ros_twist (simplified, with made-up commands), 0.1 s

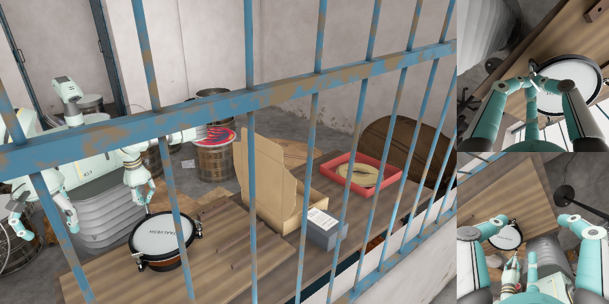R 560 -277 405, 0 1 -100, -94 -34 -1, 91, tips 0 -54 146, 47 27 147, -47 26 147. L 376 31 193, 4 3 -100, 46 88 4, 1, tips 0 10 146, 5 -6 144, -5 -6 144. Base. Camera 1201 -371 822, -61 65 -46, 75 66 -6

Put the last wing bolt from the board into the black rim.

right_twist: {linear: {x: 0.000, y: 0.000, z: 0.000}, angular: {x: 0.00, y: 0.00, z: 0.00}}
right_gripper: {position: 0.092}
right_thumb: {thumb_x: 0.000, thumb_y: 0.000, thumb_z: 0.000}
right_index: {index_x: 0.000, index_y: 0.000, index_z: 0.000}
right_middle: {middle_x: 0.000, middle_y: 0.000, middle_z: 0.000}
left_twist: {linear: {x: -0.001, y: 0.001, z: -0.006}, angular: {x: 0.06, y: -0.19, z: 0.00}}
left_gripper: {position: 0.012}
left_thumb: {thumb_x: 0.000, thumb_y: 0.000, thumb_z: 0.000}
left_index: {index_x: 0.000, index_y: 0.000, index_z: 0.000}
left_middle: {middle_x: 0.000, middle_y: 0.000, middle_z: 0.000}
cmd_vel: {linear: {x: 0.000, y: 0.000}, angular: {z: 0.00}}
